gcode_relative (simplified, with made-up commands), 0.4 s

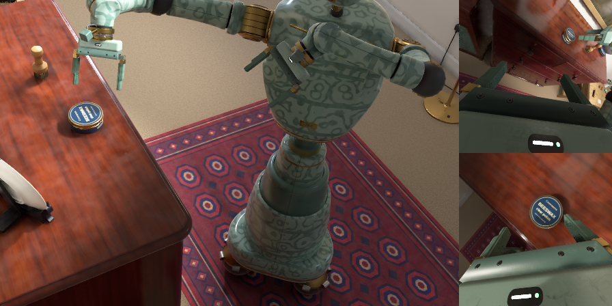R 485 -583 119, 55 9 -83, 16 -99 0, 110. L 411 -142 186, 42 -64 -64, -58 -73 36, 110. Camera 1661 29 1280, -66 -12 -74, -27 96 8

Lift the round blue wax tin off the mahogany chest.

T1 G91 G1 X15.0 Y-22.3 Z-23.3 A0.7 B-5.7 C1.8 S110.0
T2 G91 G1 X16.5 Y-22.2 Z-20.9 A-8.3 B-10.4 C-6.8 S110.0
